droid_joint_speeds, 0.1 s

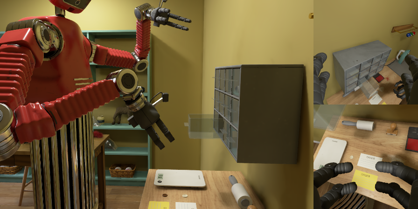R joints 8 50 -19 133 -135 74 -59, 437 -224 273, 52 31 -79, 31 -94 -17, 32, tips 18 -26 131, 18 22 131, -18 22 131, -18 -22 131. L joints 72 52 -27 129 -103 71 -53, 475 141 715, 70 -64 -30, -64 -76 14, 126, tips 18 74 147, 18 -74 147, -18 -74 147, -18 74 147. Torso joints 686. Camera 462 -992 492, -7 99 -13, 100 7 0

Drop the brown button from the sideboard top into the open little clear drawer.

[0.20, -0.56, -0.64, -0.29, -0.73, 0.33, 0.23, 0.78, 0.000, 0.000, 0.000, 0.000, 0.000, 0.000, 0.000, 0.000, 0.000, 0.000, 0.000, 0.000, 0.00, 0.00, 0.00, 0.01, 0.00, 0.00, 0.01, 0.00, 0.000, 0.000, 0.000, 0.000, 0.000, 0.000, 0.000, 0.000, 0.000, 0.000, 0.000, 0.000, 0.000]
